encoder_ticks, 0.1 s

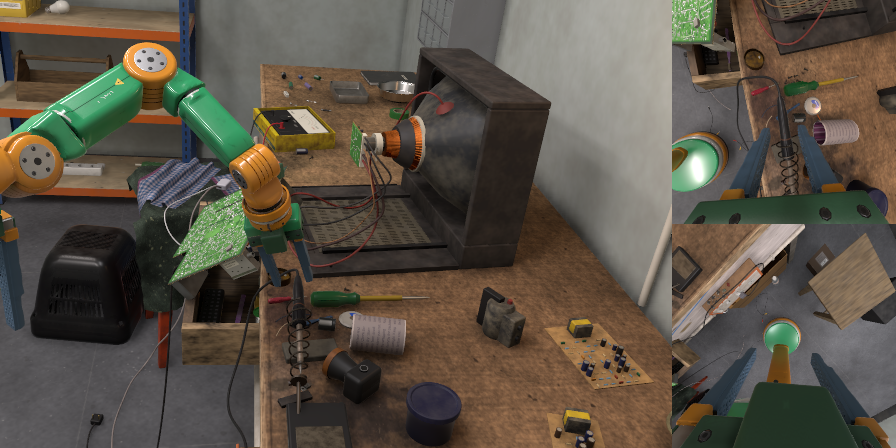R joints 122 8 -80 90 -57 103 -91, 279 6 291, 0 0 -100, 0 -100 0, 80. L joints 26 114 -52 106 80 -62 -40, 236 513 114, 1 39 -92, 76 60 27, 40. Torso joints 835. Camera 840 -201 706, -53 71 -47, 77 63 8
3435,2137,1143,3070,1394,3221,1010,80,2341,3346,1456,3256,2958,1340,1589,40,835

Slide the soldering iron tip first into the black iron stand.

3435,2137,1143,3070,1394,3221,1010,80,2367,3406,1505,3313,3009,1284,1582,40,835
